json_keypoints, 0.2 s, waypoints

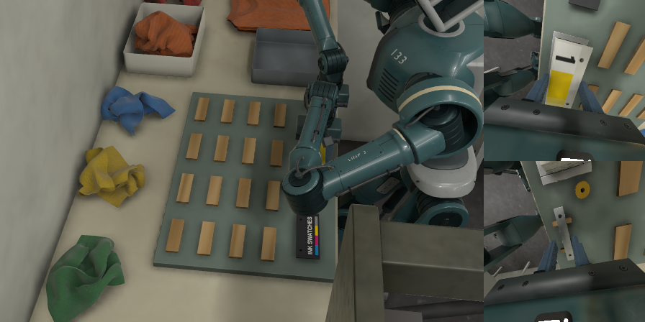R 235 -140 69, 0 0 -100, 100 -6 0, 28. L 274 42 107, 1 1 -100, 100 -6 1, 57. Base. Camera 439 1241 1334, 1 -69 -72, -100 -4 2
{"right": {"points": [235.8, -139.7, 188.8, 211.3, -138.6, 68.9, 259.2, -141.6, 68.7]}, "left": {"points": [273.1, 40.3, 227.3, 312.3, 39.1, 107.5, 235.4, 43.9, 107.1]}, "base": [0.0, 0.0, 0.000]}

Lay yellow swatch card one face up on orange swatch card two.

{"right": {"points": [235.9, -139.4, 188.9, 211.5, -138.3, 69.0, 259.4, -141.4, 68.8]}, "left": {"points": [272.2, 40.1, 224.9, 308.9, 38.9, 105.1, 237.0, 43.5, 104.7]}, "base": [-0.2, 0.0, 0.000]}
